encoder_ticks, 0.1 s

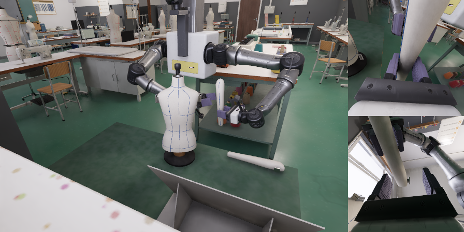R joints 78 -11 -119 94 -89 -45 -15, 287 307 244, -16 94 31, -99 -17 0, 72. L joints 67 91 -106 107 -8 73 -119, 298 375 193, -7 -99 -10, -99 6 12, 34. Torso joints 268. Base. Camera 1167 736 647, -70 -54 -46, -60 80 -3
2940,1923,689,3117,1033,1532,1881,72,2816,3082,845,3270,1959,2882,693,34,268,0,0,2048

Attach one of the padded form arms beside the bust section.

2940,1923,689,3116,1033,1532,1881,72,2800,3061,844,3328,1978,2824,595,0,268,0,0,2048
